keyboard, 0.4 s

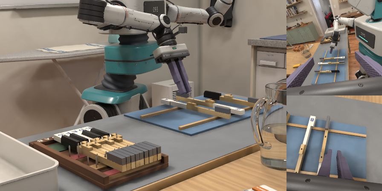R 139 324 1534, 31 88 -37, -76 0 -65, 16. L 359 -42 2006, -52 38 -76, -79 13 60, 128. Base. Camera 423, -1 22 98, 100 3 0

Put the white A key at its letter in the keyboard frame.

R> d18 f17 w34
